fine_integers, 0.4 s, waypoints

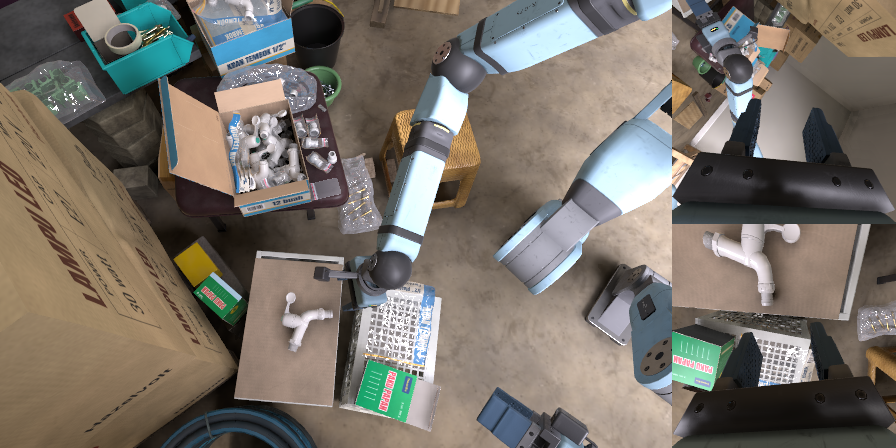R 538 -404 402, 30 -25 -92, -58 -81 3, 55. L 571 -123 702, 8 -97 -24, 40 -19 90, 48. Camera 702 -279 1311, -26 -26 -93, -70 71 0
53835,-40380,40198,27969,-8928,5554,5500,57081,-12274,70211,17667,4285,-2259,4829

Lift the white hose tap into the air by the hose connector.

58142,-40614,36407,26776,-10608,6696,5500,57505,-12918,71124,16607,4499,-2304,4828
